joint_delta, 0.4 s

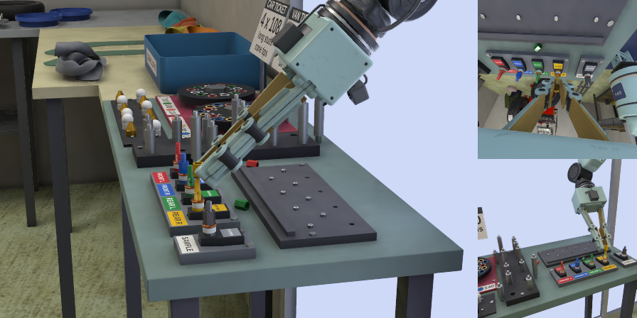R joints 51 47 93 31 77 -152, 586 -414 888, 8 70 -71, -99 11 0, 14. Torso joints 18. Camera -410 -229 1208, 93 -20 -29, -21 -98 0

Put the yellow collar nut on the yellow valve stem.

R499502500501498500496
